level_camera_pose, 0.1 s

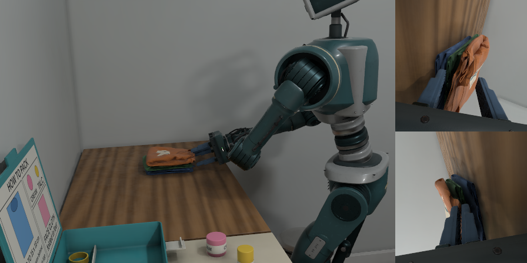R -25 539 1791, -96 24 -14, 24 97 2, 4. L -21 522 1677, -94 33 6, -33 -94 3, 48. Base. Camera 579, -1 24 97, 100 3 0
R494635698404524486524597502004 L495631669406533506467406503048 B500500500

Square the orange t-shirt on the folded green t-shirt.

L495631670406533506467406503041
